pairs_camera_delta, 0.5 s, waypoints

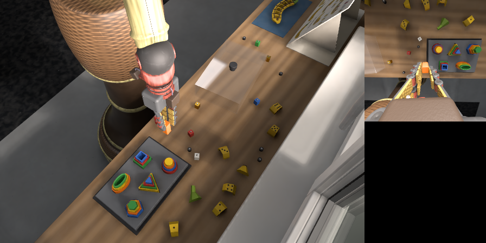R -49 1 869, 3 51 86, -57 72 -41, 19. Base. Camera 1684, -2 -52 -85

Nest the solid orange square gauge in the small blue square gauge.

position x=-83 y=+65 z=+6 rotation rx=-0.5 ry=+0.8 rz=+2.3 grip=-19 | base forward=+0 left=+0 turn_left=+0.0
